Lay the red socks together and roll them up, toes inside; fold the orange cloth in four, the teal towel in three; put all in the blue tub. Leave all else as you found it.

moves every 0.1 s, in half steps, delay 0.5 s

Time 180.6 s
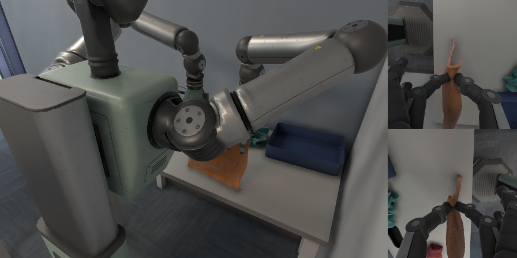C531 R546622440500600500449500414001t500491645i523577645m500510647r477578645e582529378 L502621465500600500551500586001t500510644i523423645m500491647r477423645e438526494

hold
hold
hold
hold
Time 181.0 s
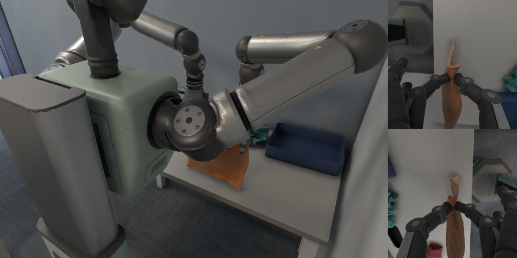C531 R546622440500600500449500414001t500491645i523577645m500510647r477578645e582529378 L502621465500600500551500586001t500510644i523423645m500491647r477423645e438526494

hold
R505508512 L505510512
R516522528 L516522528
R528538548 L526538547
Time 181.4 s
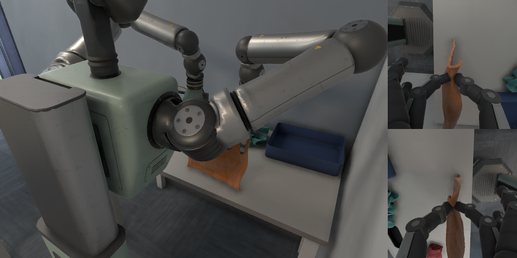C531 R546622440500600500449500414001t500491645i523577645m500510647r477578645e582529378 L502621465500600500551500586001t500510644i523423645m500491647r477423645e438526494

R535548562 L534550559
R538554564e494522557 L538556564
R536558563 L538558564
R534558559 L534558559
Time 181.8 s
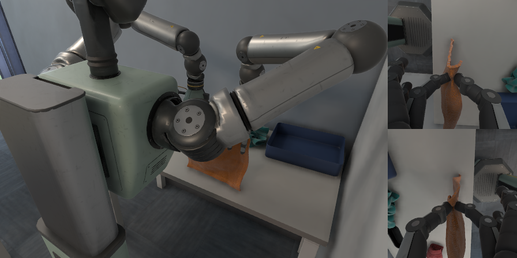C531 R547624442500600500449500414001t500491645i523577645m500510647r477578645e582531381 L504623468500600500551500586001t500510644i523423645m500491647r477423645e439528495

R536560558505500497500 L534562556504500495500
R534562556509500495500 L532564555508498494500
R529562553512500492500 L531562551512500492500
R524550540512500492500 L524550540512500492500e522530495
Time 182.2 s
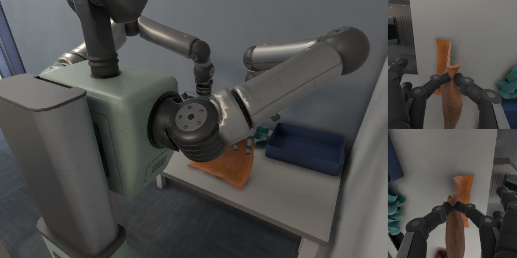C531 R555636456500600499449499414001t500491645i523577645m500510647r477578645e581536393 L512635482499600500551501586001t500510644i523423645m500491647r477423645e445536496

R514532527509500495500 L514532527511500493500
R505514512 L505514512
R500502503504500498500
L497498500
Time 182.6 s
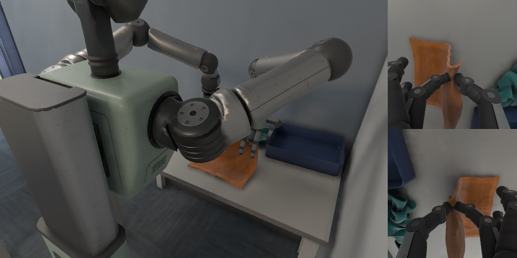C531 R563650469503600504449505414001t500491645i523577645m500510647r477578645e580544402 L520649495502600504551495586001t500510645i523423645m500492647r477423645e450545496

hold
hold
hold
R486498483496500502500 L487498484496500502500
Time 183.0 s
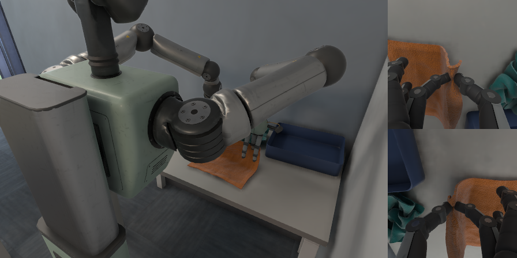C531 R565655473505599509450510414001t500491645i523577645m500510647r477578645e580547403 L522654499505599509551490585001t500511645i523423645m500492647r477423645e452548496

R472498464491500505500e498492499 L475498467491500505500
R461508447489500507500 L464508450489500507500
R454520434489500507500 L457520439489500507500
R452538432492500504500 L457536439493500505500
R455550438 L459548443496500502500
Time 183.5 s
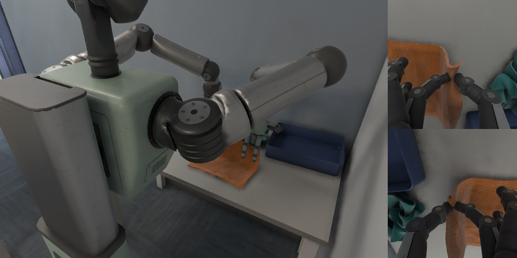C531 R564655471504600507450508414001t500491645i523577645m500510647r477578645e580547403 L521654497504600507551492586001t500511645i523423645m500492647r477423645e452547496

R465554451e512548495 L467554455
R475550464499500502500e511550496 L474550466
R482544475 L482544475
R487534481500500500500i500501500m500475487 L487536481m500525487
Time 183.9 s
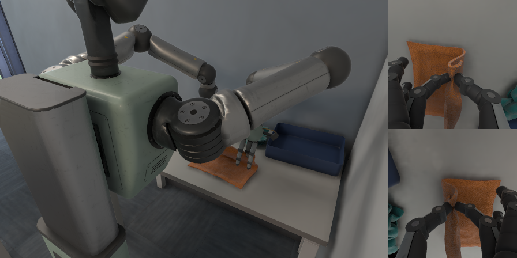C531 R555661457501600500449501414001t500491645i523577645m500510647r477578645e582548400 L513660484500600501551500586001t500510645i523423645m500492647r477423645e450550498

R489520485t500509494i500507497m500483491r500506497 L489520485t500492496i500493497m500516492r500493497
R489504488t500495498i500518490m500500497r500515491 L489504488t500505499i500486493m500499498r500486493
R490498487t500485500i500518489m500512500r500518490 L489498488t500514500i500482489m500486499r500482489
R490498487t500483500i500517488m500515500r500517489e505514491 L490498487t500515501m500484500
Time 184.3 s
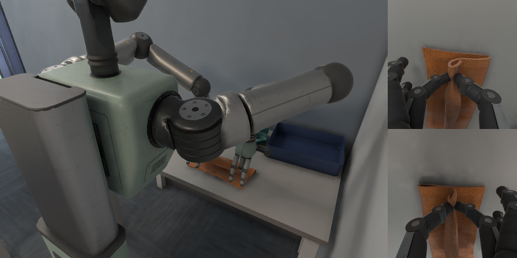C531 R550670450500600500449500414001t500491645i523577645m500510647r477578645e585557399 L508669477500600500551500586001t500510645i523423645m500492647r477423645e450557499

R488498483t500484500i500511492m500515501r500513490e509520486 L487498481t500515501i500488491m500484501r500488491e498496499
R485496477t500492500m500507500e506516487 L484496479t500507500m500493500e503494497
R477490468t500498500m500501500 L477490468t500502500m500498500
R471480463 L471480463i500497498m500501500r500497498
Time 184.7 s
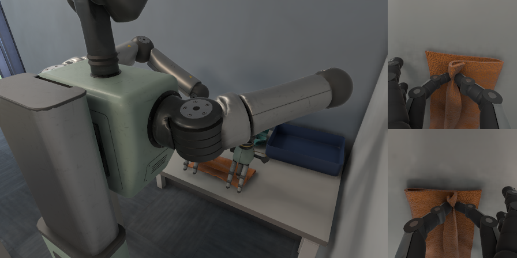C531 R548673447500600500449500414008t500487644i523591638m500512646r477590639e585559398 L506672475500600500551500586009t500515644i523411639m500488646r477411639e450559499

R481454476 L468452482
R495430496 L466428511i500499499r500499499
R509428518 L457430543
R516438534e491454505 L446440567
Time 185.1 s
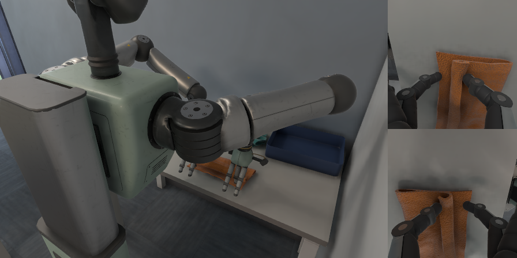C531 R545672442500600500449500414034t500473645i523603629m500525646r477602629e587562395 L503671470500600500551500586034t500527645i523399631m500475646r477399631e450558499

R521444541e487456513 L441446576i500497497r500497497
R521448538e488466511 L442450574i500497498r500497498
R516458528e492476506 L453460557
R512470520 L467470540
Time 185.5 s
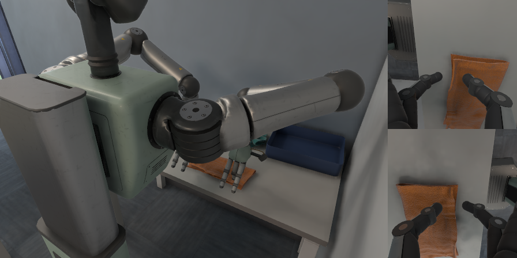C531 R545659442500600500449500414032t500474645i523602629m500524646r477603629e587555391 L494658473500600500551500586033t500526645i523400631m500476646r477400631e441550503

R505484509 L482484519
R502494501 L493494505
hold
hold
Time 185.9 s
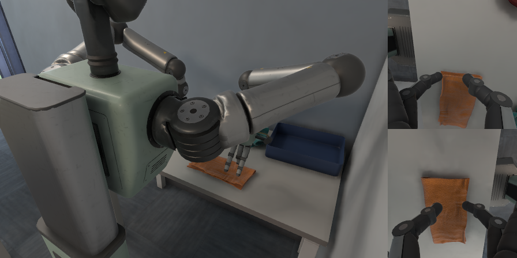C531 R549649449500600500449500414032t500474645i523602629m500524646r477603629e585547392 L483648487500600500551500586033t500526645i523398630m500476646r477398630e423542507

hold
hold
R484504510500516500500t500496500m500504500 L484498513500494500500t500503500m500496500
R469512522500532500500t500494500m500506500 L467496527500486500500t500505500m500495500e465496505
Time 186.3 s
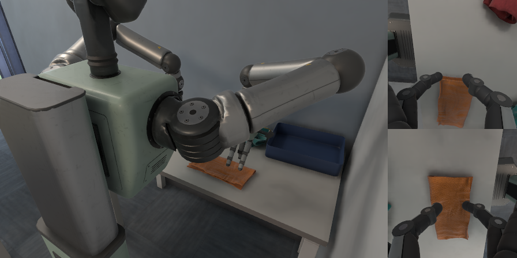C531 R550648450500600500449500414032t500474645i523602629m500524646r477603629e585546392 L482647488500600500551500586032t500526645i523398629m500476646r477398629e419541507

R452518533500548497500m500506500 L448494545500480500500e444496506
R440522541500560497500 L435492558500476500500t500503500e428500506
R435524545500568497500 L428492563500472500500e418504505
R434526546500568497500 L428494563500472500500e421506502
R435528545500570497500 L428492563502472501500e424506498
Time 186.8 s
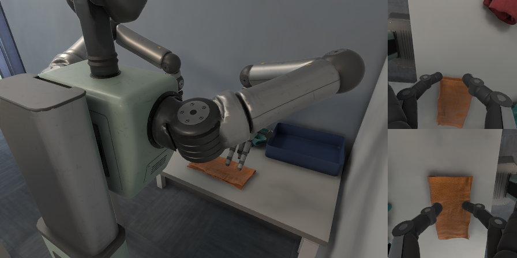C531 R548649451500600500442500418035t500473645i523602629m500526646r477603629e584547396 L480647490499600500548500588035t500527645i523398629m500474647r477398629e415540508

R436526543501570498500e452518572 L429492561502472501500e430508494
R436526543501570498500e446510567 L432492561500472500500e434508492
R436526546501570498500e444520565 L433492559500474500500
R436526546503570497500 L446494547502478501500
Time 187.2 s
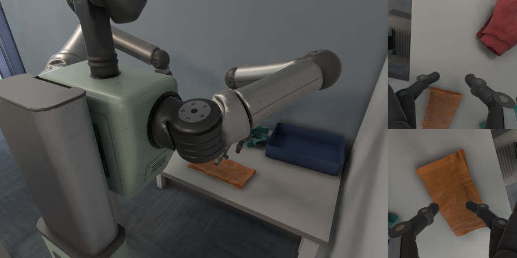C531 R533655462502600498409501458044t500468645i523602629m500530647r477603629e576552413 L464645504500600499529501596042t500531645i523398629m500471647r477398629e398540508

R439526543503568497500e442528556 L465494531502484501500
R449528533501556498500e444516547 L481498513
R461528525501544498500e456514534
R477530515501528498500
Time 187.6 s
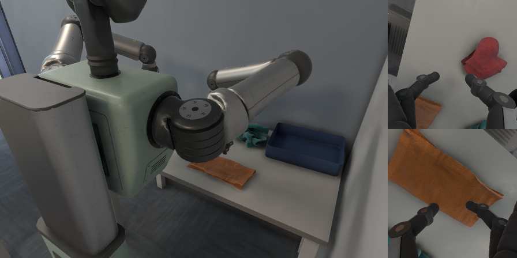C531 R519661472503600497400503508044t500468645i523602629m500530647r477603629e565556427 L449644517500600499508501600042t500531645i523398629m500471647r477398629e382542506

R489534507503514500500
R497534500502504501500 L503496497
R500530497
R500518497
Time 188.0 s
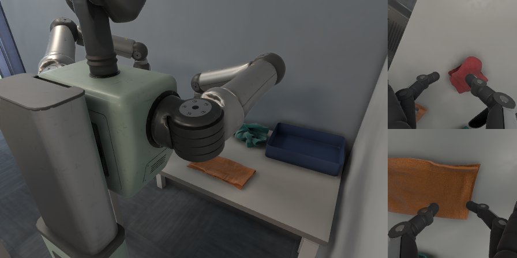C531 R508667480504600497413505549044t500468645i523602629m500530646r477603629e553560437 L443644522500600499501501600042t500531645i523398629m500471647r477398629e378543505

hold
hold
hold
hold
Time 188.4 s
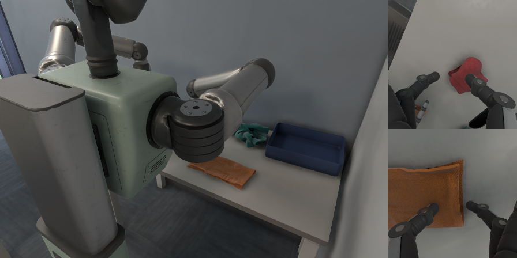C531 R506674481503600497416505554044t500468645i523602629m500530647r477603629e551566439 L444644522500600500501500600042t500531645i523398629m500471647r477398629e378543505

hold
L504498495
hold
L503498497
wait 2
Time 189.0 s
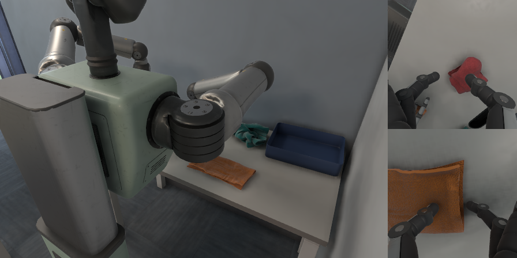C531 R506675481504600497416505554044t500468645i523602629m500530647r477603629e551566439 L444644522500600500501500600042t500531645i523398629m500471647r477398629e378543505

R503500497m500499500
Rt500504500m500496500
R504500495m500495500
R504500495502500501500t500504500m500495500
R504500495t500504500m500495500
R504500495t500504500m500495500
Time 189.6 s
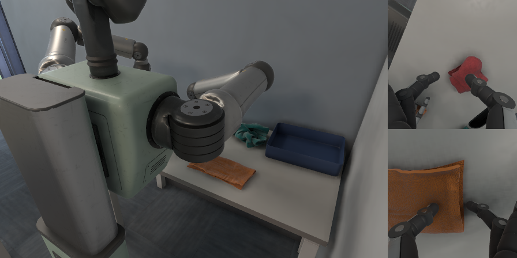C531 R506675481504600497416505554044t500468645i523602629m500530647r477603629e551566439 L444644522500600500502500600042t500531645i523398629m500471647r477398629e379543505

R504500495502500501500t500504500m500495500
R507500495t500504500m500495500
R507500495t500504500m500495500
R505502494503500503500t500504500m500495500
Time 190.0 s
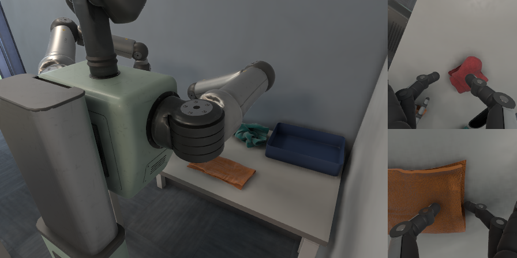C531 R507675480503600497416504554036t500471645i523602629m500526646r477603629e552566438 L444644522500600500502500600042t500531645i523398629m500471647r477398629e379543505

R504502495t500504500m500495500
R504500495500500503500t500504501m500495500
R504502495m500495500
R504502495t500504501m500495500
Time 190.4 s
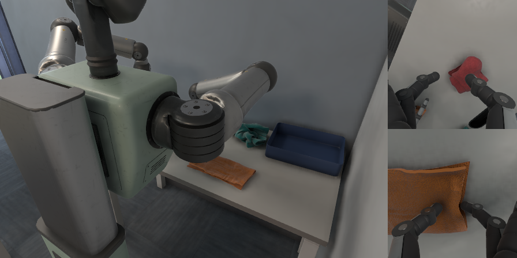C531 R508675480503600498416504554026t500476644i523602629m500519647r477603629e553566438 L444644522500600500502500600042t500531645i523398629m500471647r477398629e379543505

R503502497502500501500t500505500m500495500
R503502497t500505500m500494500
Rt500505500m500494500
R500504497t500505500m500493499
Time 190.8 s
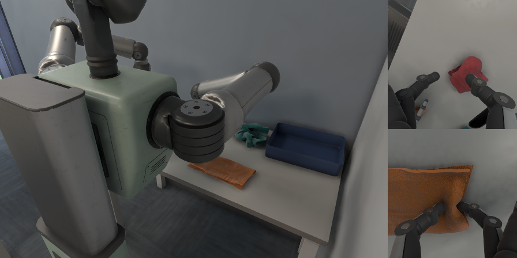C531 R509675479502600498416502554018t500479645i523602629m500515647r477603629e555566436 L444644522500600500502500600042t500531645i523398629m500471647r477398629e379543505

Rt500501500m500492499
Rm500491498
Rt500505498m500492496r500500501
Rt500512496i500498502m500483492r500496504
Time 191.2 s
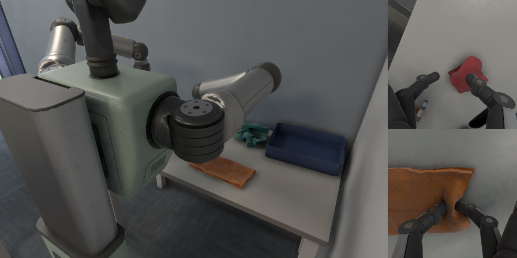C531 R509675479502600499416502554010t500483645i523602629m500511648r477603629e555566436 L444644522500600500502500600042t500531645i523398629m500471647r477398629e379543505

R501500496t500518493i500495505m500476486r500494505
R506482492t500519492i500492506m500474485r500492506
R513458487502500501500i500493506r500493505
R528434479503500503500i500494505r500494505
R540418470i500493505r500493504e544444456 L501496496
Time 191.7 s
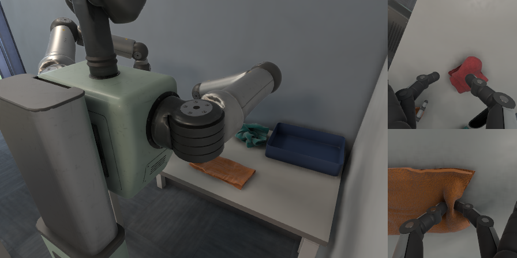C531 R509675479502600499416502554006t500483645i523602630m500507648r477603629e555566436 L444644522500600500502500600042t500531645i523398629m500471647r477398629e379543505

R554424459r500493504e546442447
R565438452499500502500i500497502r500493504
R577464447i500501499r500493504
R582490443500500503500r500493504
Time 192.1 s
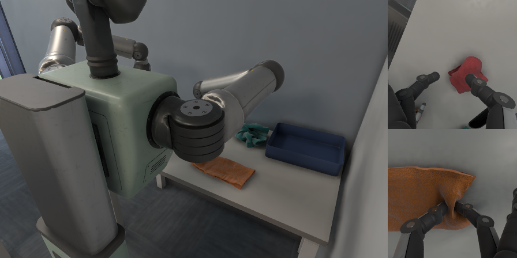C531 R511669478501600499416501554004t500485645i523595636m500507647r477594636e560561432 L444644522500600499502501600042t500531645i523398629m500471647r477398629e379543505

R581522445503500505500r500493504
R573548449507500511500r500495502
R561560457508500512500e547540417
R548558467510500513500e533536431
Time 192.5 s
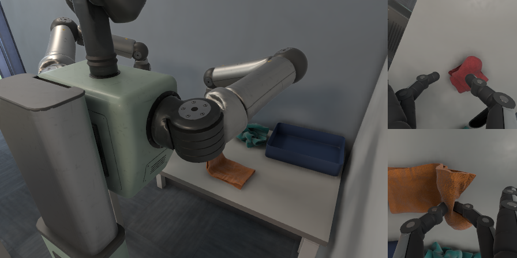C531 R526654468500600500416500554004t500485645i523586642m500507647r477586641e572552418 L444644522500600500502500600042t500531645i523398629m500471647r477398629e379543505

R535550477508500512500
R524540483508500509500t500516493
R517524486505500507500t500510496i500508495m500484491r500506497
R512506489t500497499i500514490m500503497r500517491
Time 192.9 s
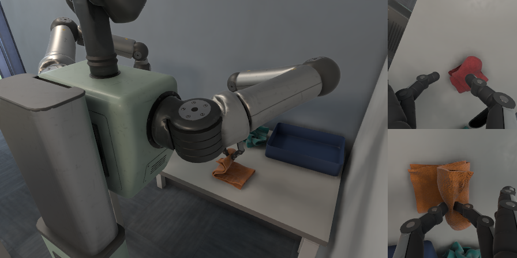C531 R540661458494600503416493554004t500485645i523584643m500507647r477579645e584558399 L444644522500600500501500600042t500531645i523398629m500471647r477398629e379543505

R509498492t500489500m500516499r500520488
R509498492t500487500i500513489m500517499r500516490
R510498490498500496500t500487501i500510492m500517500r500510492
R515498489496500492500t500494500i500508493m500508500r500506495
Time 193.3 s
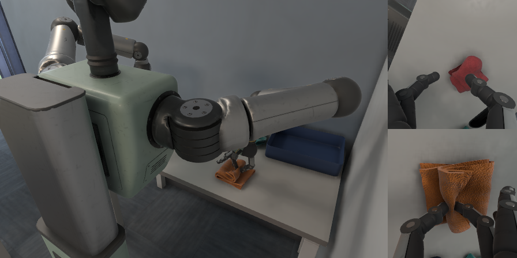C531 R547671454486599509417483554004t500485645i523584643m500507647r477578645e589564389 L444644522499600500502500600042t500531645i523398629m500471647r477398629e379543505

R525496482491500485500t500498500i500507494m500502500
R532488477487500481500t500501500i500503497
R525464482488500483500t500507499i500500499m500490498r500499500
R512438492492494488500t500513497i500496504m500482495r500496503e491456514
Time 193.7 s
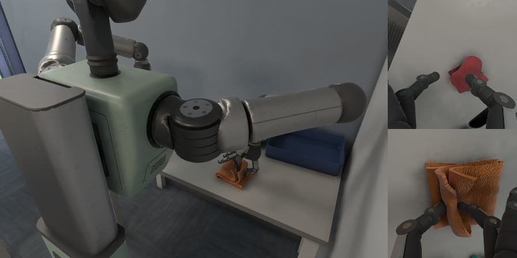C531 R550671452486599508417483554031t500475645i523597634m500523646r477600632e589564387 L444644522499600500502500600042t500531645i523398629m500471647r477398629e379543505

R489426517497476495500t500515495i500494505m500479493r500494505e485450524
R470426540498458499500t500496501i500502498m500507502r500503498
R456436560498444499500
R451444569500436500500
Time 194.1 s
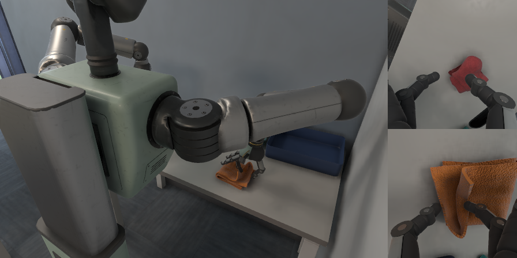C531 R556670449496600502416495554035t500473645i523602630m500526646r477602630e588560389 L444644522499600500502500600042t500531645i523398629m500471647r477398629e379543505

R451450569500434500500
R454452566500436500500e454460566
R463460552500448500500
R474470535500464500500
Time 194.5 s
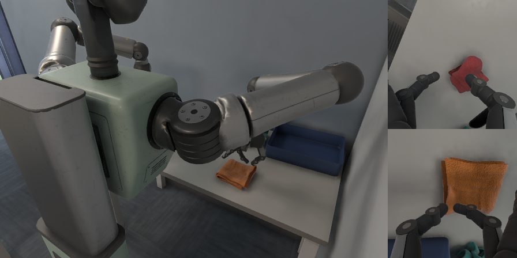C531 R553654454500600500406500534015t500481643i523599632m500514644r477600631e584550397 L444643521499600500502500600042t500531645i523398629m500471647r477398629e379543505

R487486515502482501500
hold
hold
hold
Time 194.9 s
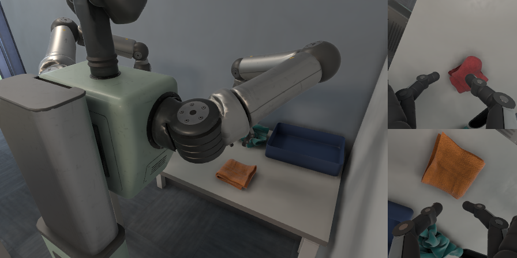C531 R543644469500600499401500487033t500474645i523602629m500525646r477602630e575542410 L444643522499600500502500600042t500531645i523398629m500471647r477398629e379543505

hold
hold
hold
R503498497
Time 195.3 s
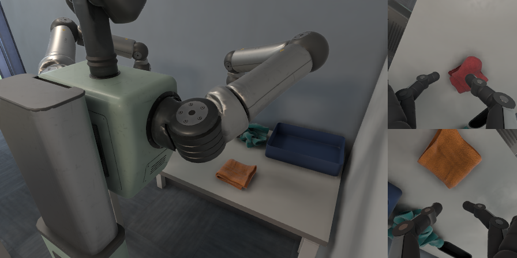C531 R540642472500600500403500475033t500474645i523602629m500525646r477602630e573541412 L444644522499600500502500600042t500531645i523398629m500471647r477398629e379543505

hold
hold
hold
B503502500
B513506501
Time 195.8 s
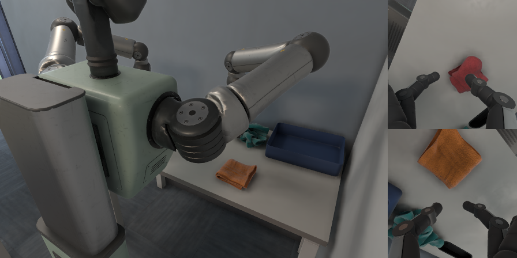C531 R540642472500600500403500475033t500474645i523602629m500525646r477602630e573541412 L444644522500600500502500600042t500531645i523398629m500471647r477398629e379543505

B526512501
R501504506498500499500 B536516502
B540518502
B537516502
B528512501
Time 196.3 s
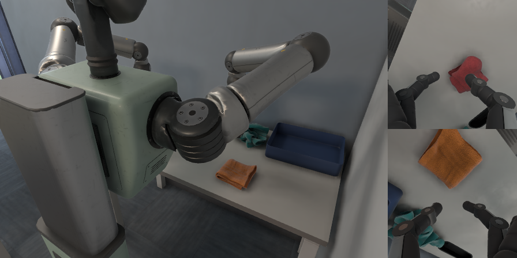C531 R540641474500600500403500475033t500474645i523602629m500525646r477602630e573541414 L444643523500600500501500600042t500531645i523398629m500471647r477398629e379543507

B514506501
R499492486
hold
hold
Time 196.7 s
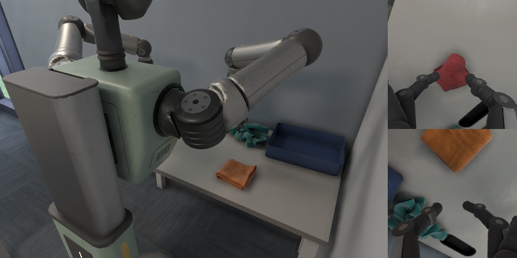C531 R542642492500600499403500475033t500474645i523602629m500525646r477602630e575541433 L446644540499600499501501600042t500531645i523398629m500471647r477398629e381543525

hold
hold
hold
hold
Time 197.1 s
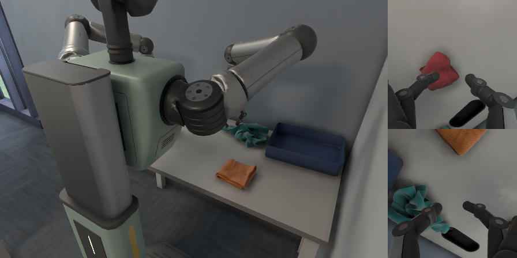C531 R542641497500600499403500475033t500474645i523602629m500525646r477602630e576541436 L446643545500600500501500600042t500531645i523398629m500471647r477398629e380543528

hold
hold
L523502498501496498500
L550508499502492494500
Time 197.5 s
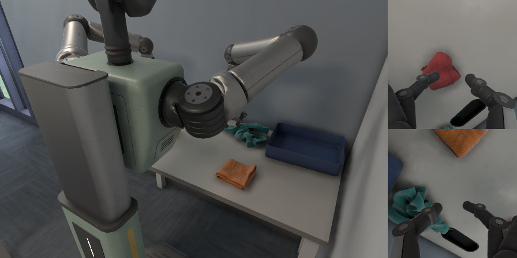C531 R542642497500600499403500475033t500474645i523602629m500525646r477602630e575541437 L446644545499600499501501600042t500531645i523398629m500471647r477398629e381543528

L574514498503488490500
L591516499505484488500
L599516499503482487500
L602516498504482485500e570514513
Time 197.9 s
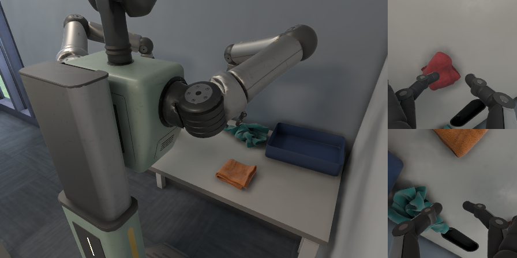C531 R542641497500600499403500475033t500474645i523602629m500525646r477602630e576541436 L448644545500600500499500600042t500531645i523398629m500471647r477398629e382543529

L601518497504484485500e569516510
L599518499503484484500e569520507
L599516499503482484500
L599516499503482484500
